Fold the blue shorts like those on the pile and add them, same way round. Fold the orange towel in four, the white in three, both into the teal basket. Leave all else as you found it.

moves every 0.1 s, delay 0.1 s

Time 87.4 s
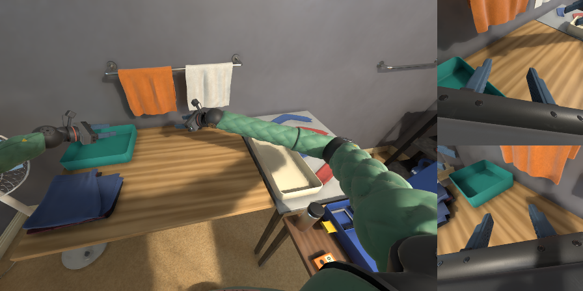C544 R453621429416534542541491591060e615608356 L375620414561534571573510432060e312580252

R503502540501504511500 L501502540505497490500
R502503537500503511500 L501502538505497491500
R501502534500503510500 L499502535505497492500
R500502528500502508500 L499501528504497493500
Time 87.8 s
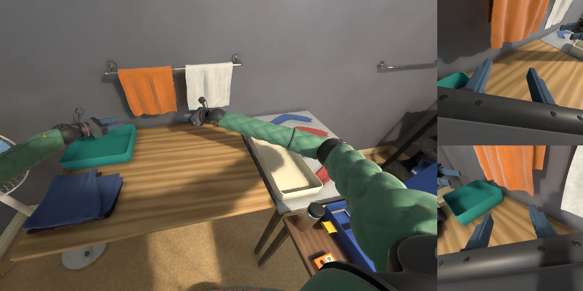C544 R454623446413520546546497589060e611609357 L374622431562520575576504436060e321595264

R500501521500502506500 L500501521503498494500e518520524
R501499513500502504500 L500499513502498496500e513513519
R500500505 L501498507e510511514
R500499502 Le508508512
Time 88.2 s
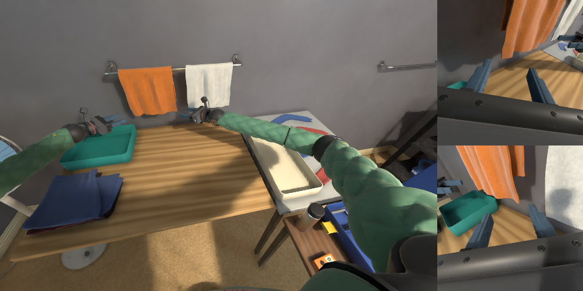C544 R453624454413514547548500588060e608607359 L374623438562514577578500438060e325601269

L501497500
R500498498500500501500
hold
hold
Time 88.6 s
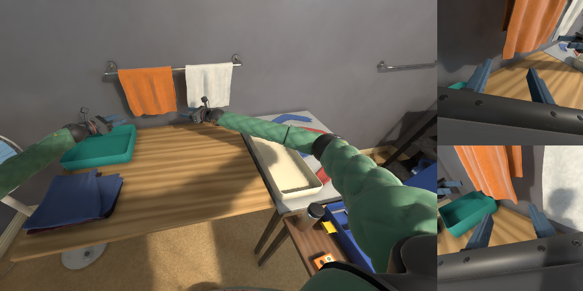C544 R453624454413514548548501588060e608606359 L374623438562514578578501438060e325601270

hold
hold
R500498496
R499498494 L501497499
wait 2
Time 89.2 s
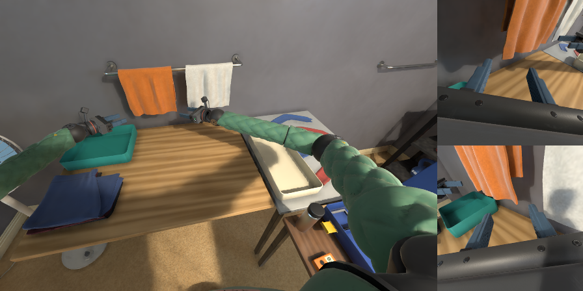C544 R453624454413514548548501588060e608607359 L374623438562514578578501438060e325601270

hold
R497499499 L503499502500502500500
R494499501 L505499505500504499500
R490500504 L508500509500506499500
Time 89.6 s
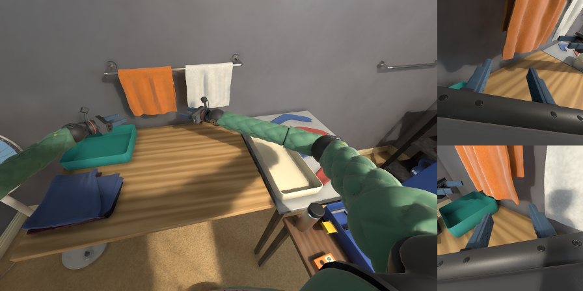C544 R452624454413514547548501588060e606607360 L374623439563514576577500436060e326602272

R487501507501500500500 L510502513500509500500
R484501508 L513502516500510500500
R483502508500500499500 L514502516500510500500
R482500507 L516501514500507500500
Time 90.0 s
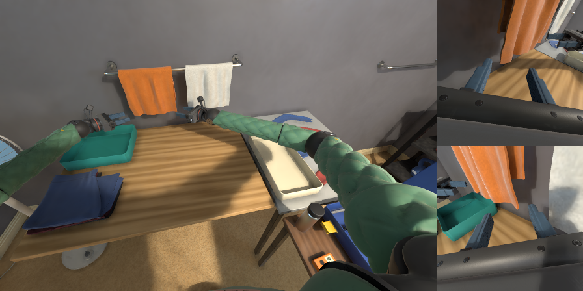C544 R446625458413514547548500588060e599603364 L378625445573514567568500426060e333604283

R483500507 L516501513500504500500
R482500506 L517500513
R483501506 L517500511
R487501503 L513500507
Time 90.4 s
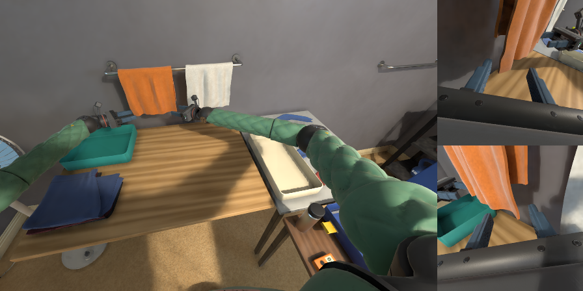C544 R438626462413514547548500588060e590599368 L385626451577513562563500422060e338605290

R492499501 L508499505
hold
L503498499
R500499496
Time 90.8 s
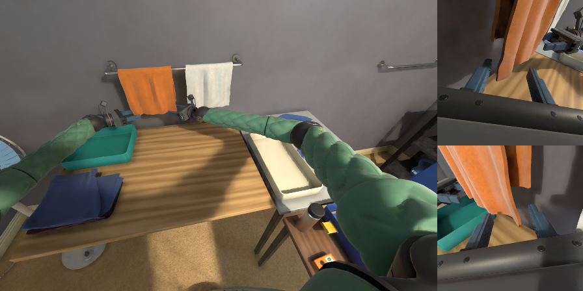C544 R435626464413514547548500588060e588598368 L388627453577514563563500423060e339605292

L501498499
hold
hold
R500499496500500500494 L501498499500500500494
